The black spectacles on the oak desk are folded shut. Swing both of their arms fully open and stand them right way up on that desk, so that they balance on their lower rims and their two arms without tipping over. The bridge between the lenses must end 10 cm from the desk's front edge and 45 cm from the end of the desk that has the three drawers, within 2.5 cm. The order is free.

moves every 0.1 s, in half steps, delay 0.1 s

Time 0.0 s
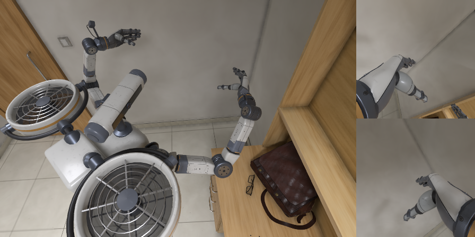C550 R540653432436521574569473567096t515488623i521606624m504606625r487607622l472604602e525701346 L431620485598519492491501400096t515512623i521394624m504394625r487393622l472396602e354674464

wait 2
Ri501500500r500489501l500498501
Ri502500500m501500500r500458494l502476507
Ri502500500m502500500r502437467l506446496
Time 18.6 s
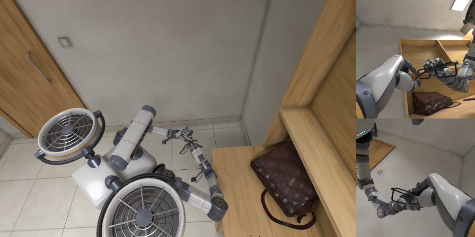C550 R488765413451526583487403522000t515542623i524550625m506548625r490543556l478542551e519742313 L493765423574502433490599492007t515469624i515439625m506456574r490460566l478461560e395773463

Lt500495500i500505500
hold
Lt500495500i501505500
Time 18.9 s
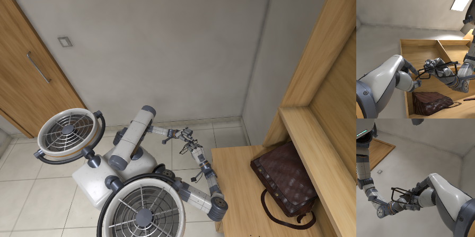C550 R488765413451526583487403522000t515542623i524550625m506548625r490543556l478542551e519742313 L493765423574502433490599492003t515467624i516441626m506456574r490460566l478461560e394773463

Lt500495500i501505500
Lt500495500i501505500
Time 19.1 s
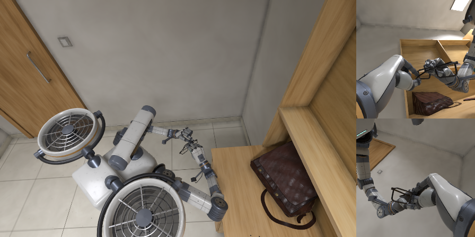C550 R488765413451526583487403522000t515542623i524550625m506548625r490543556l478542551e519742313 L493765423574502433490599492000t515464624i516443626m506456574r490460566l478461560e394773463

Ri498494498m500495498 Lt500495500i500505500
Ri498495498m500496498 L498500502t500497499i500504499
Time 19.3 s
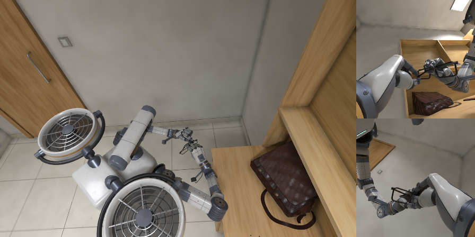C550 R488765413451526583487403522000t515542623i524550625m506548625r490543556l478542551e519742313 L493765423574502433490599492000t515462625i516445626m506456574r490460566l478461560e394773463

Ri498494498 L494502506498496500500t501496498i501505498m500500498r500500498l501500498e494496504
L489502509498492500500m500500497r500500497
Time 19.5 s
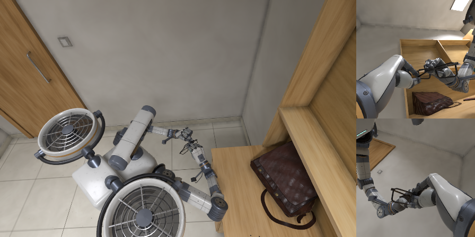C550 R488765413451526583487403522000t515542623i523549625m506548625r490543556l478542551e519742313 L493765424574502433490599491000t515462625i516446626m506456574r490460566l478461559e394773463

L485504513498490500500m500500497l501500497
L481504515496490498500t500495499m500500497r500500497
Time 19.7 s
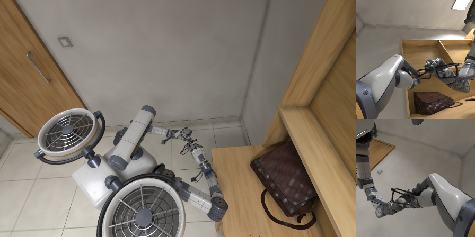C550 R488765413451526583487403522000t515542623i523549625m506548625r490543556l478542551e519742313 L492765425576501435490599491000t515462624i517446626m506456572r490460564l479461558e393772464

L479504512496490498500
L481504511498490498500m500500498r500499498l500499499
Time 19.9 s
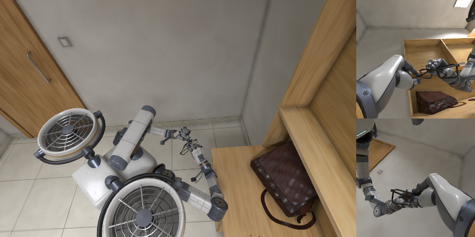C550 R488765413451526583487403522000t515542623i523549625m506548625r490543556l478542551e519742313 L490765427579500439492599488000t515462625i517446626m506456570r490460562l479461556e388773463

L485504509498492500500
L492502505498496500500
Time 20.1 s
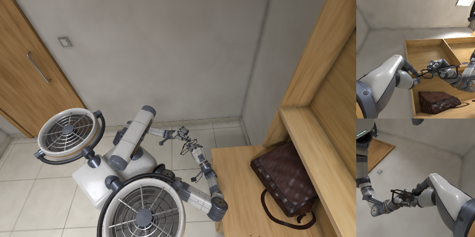C550 R488765413451526583487403522000t515542623i523549625m506548625r490543556l478542551e519742313 L488766428581499441492599488000t515462625i517446626m506456569r490460561l479461556e387773463

L496500502
Rm499496498
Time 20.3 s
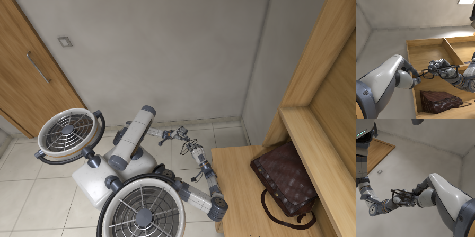C550 R488765413451526583487403522000t515542623i523549625m506548625r490543556l478542551e519742313 L487766428582498443493599487000t515462625i517446626m506456569r490459561l479460555e385774462

hold
hold
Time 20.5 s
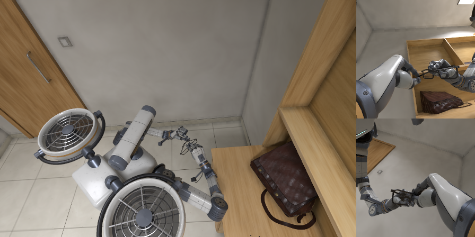C550 R488765413451526583487403522000t515542623i523549625m506548625r490543556l478542551e519742313 L487766428582498443493599487000t515462625i517446626m506456569r490459561l479460555e385774462

L498500504t500498499i500502499
L496500504t499500500i500501500
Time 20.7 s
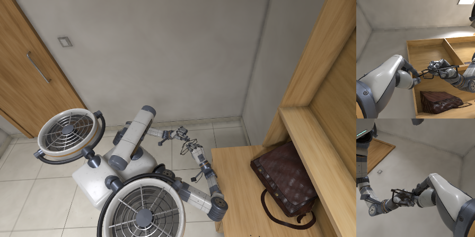C550 R488765413451526583487403522000t515542623i523549625m505548625r490543556l478542551e519742313 L487766428582498443493599487000t515462625i517446626m506456569r490459561l479460555e385774462

L494500506t500502500i500498500
L494500506t500504500i500496500
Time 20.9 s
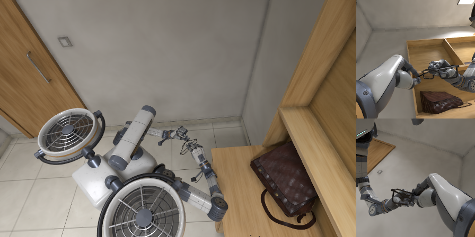C550 R488765413451526583487403522000t515542623i523549625m505548625r490543556l478542551e519742314 L487766429582498443493599487000t515462625i516445626m506456569r490459561l479460555e385773462

R500500500496500498500 L491500507t500505500i499494500m500500501r500500501l500500501
R500498500492500495500 L487500507i499495500m500500502r500500502l500500502
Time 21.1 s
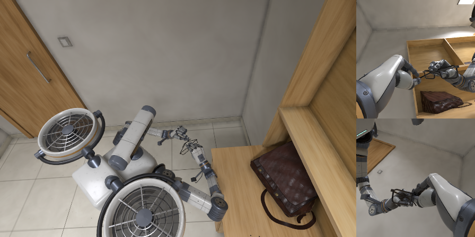C550 R488765413451526583487404523000t515542623i523549625m505548625r490543556l478542551e518742313 L486766430582499443493599487000t515464625i516443626m506456569r490459561l479460555e384773463

R500498500491500493500 L487492509506504500500m500500502
R500498500491500493500 L491484507516510501500m500500502r500500502l500500502
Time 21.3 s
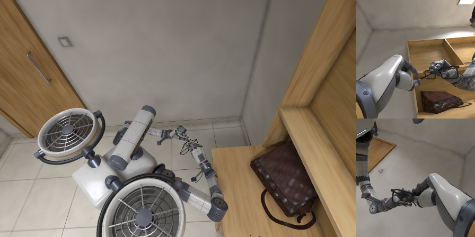C550 R488765413452529583485404525000t515542623i523549625m505548625r490543556l478542551e518742313 L485766430582499443493599487004t515467625i516440626m506456570r491459562l479460556e383773463

R500498502490500495500 L500478504522516502500m500500502r499500502
R500498502490500495500 L504476500526518502500m500500502
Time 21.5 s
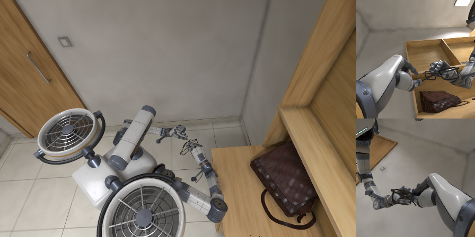C550 R488765413452533581483406529000t515542623i523549625m505548625r490543556l478542551e518740311 L483765431580502440492599493004t515467625i516439626m506456571r491459563l479460557e383770465

R500500500490500495500 L506474500528520502500m500500502r500500502l500501501
R500498500492500493500 L508472499530520504500
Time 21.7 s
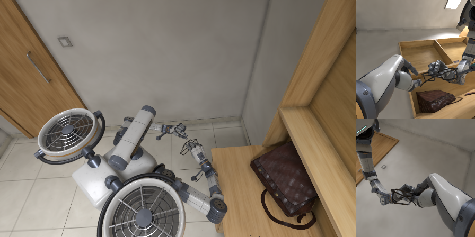C550 R488765413453538580481407533000t515542623i523549625m505548625r490543556l478542551e517739310 L484762431574511434491599506005t515467625i516439626m506456573r490459564l478460558e386763469

R498498500492500493500 L508470499528520504500m500500501r500501501
R500498500490500495500 L508474499526520502500l501500501
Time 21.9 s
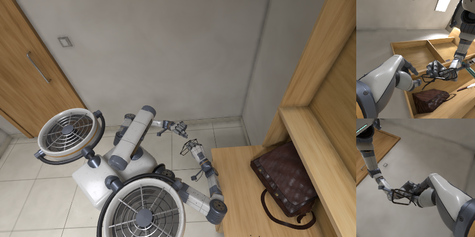C550 R488765413454541579479409535000t515542623i523549625m505548625r490543556l478542551e517739309 L484759430569519430490598518005t515467625i516439626m506456574r490459566l478461559e388758471

R500498500490500495500 L506478496522516502500
R500498500490500495500 L504484498518510501500
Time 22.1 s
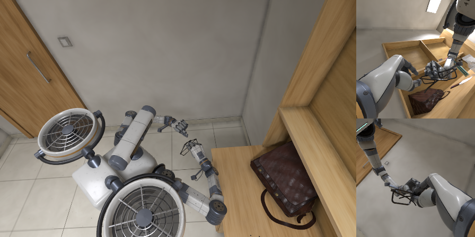C550 R488765413455544577478410538000t515542623i523549625m505548625r490543556l478542551e516738309 L485757430565525428491596525005t515467625i516439626m506456574r490460566l479461559e390756472

L502492500510506501500
L500496500
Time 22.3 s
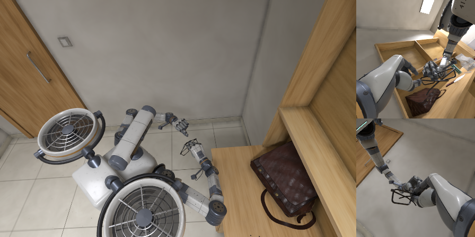C550 R488765413456548576476412542000t515542623i523549625m505548625r490543556l478542551e516737308 L485755429561531427492594533005t515467625i516439626m506456574r490460566l479461560e392753473

hold
hold
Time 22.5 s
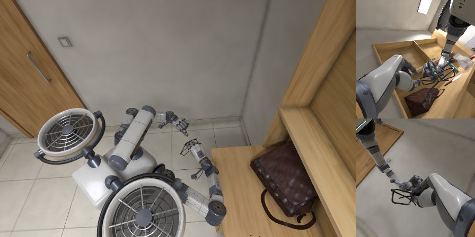C550 R488765413456548575476412542000t515542623i523549625m505548625r490543556l478542551e516737308 L485755429560532427492594534005t515467625i516439626m506456574r490460566l479461560e392753473

hold
Lt514494499i499486501m500501504r500500501
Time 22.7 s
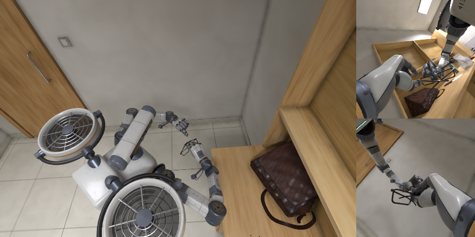C550 R488765413456548575476412542000t515542623i523549625m505548625r490543556l478542551e516737308 L485755429561531427492594534005t515467625i516439626m506456574r490460566l479461560e392753473

Lt538479491i500460498m498491531r500500517l500501504
Lt547461477i503436485m496449551r497473548l496494528
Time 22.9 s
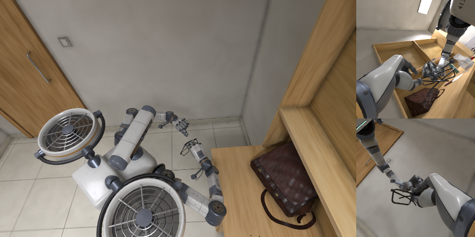C550 R488765413456548576476412542000t515542623i523549625m505548625r490543556l478542551e516737308 L485755429561531427492594534006t533461624i515422627m506457585r490461571l479461561e392753473

Lt534450462i510437472m495405530r493421545l487461543
Lt503448457m500408498r493403513l477426524
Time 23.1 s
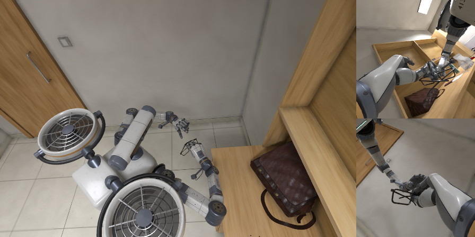C550 R488765413456548576476412542000t515542623i523549625m505548625r490543556l478542551e516737308 L485755429561531427492594534018t561439610i517385619m503427622r488449605l481458580e392753473

Lt492467471i508483485r496426483l483428498
Lt494487489i503497497m503484489r500475487l496462487
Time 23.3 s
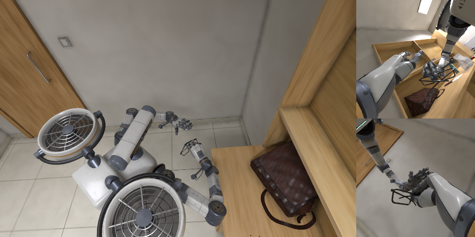C550 R488765413456548576476412542000t515542623i523549625m505548625r490543556l478542551e516737308 L485755429561531427492594534030t566405580i524361601m503360614r483374612l460405603e392753473

Ri499495498 Lt501503502i498511511m501500500r500497498l501488490
Rt501509497 Lt498515511i491540526m499542517r501526515l502501501
